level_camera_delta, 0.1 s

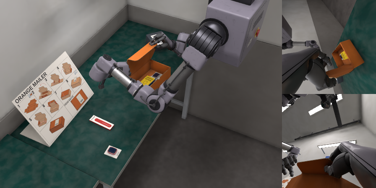R 63 1105 1497, -89 3 -45, -6 -100 5, 0, tips 16 38 124, 21 52 126, 5 50 125, -12 43 55, -28 40 50. L -100 1129 1299, 0 53 85, -100 -6 4, 23, tips 15 -20 124, 23 -74 126, 5 -43 74, -11 -40 66, -27 -37 60. Base. Camera 2112, 0 71 70, 100 0 0

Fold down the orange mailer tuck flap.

R501507499512500515500t499514495i499488495m500495498r500500500l500500500 L500500500500500500499t500500500i500500500m500500500r500500500l500500500 B500500500
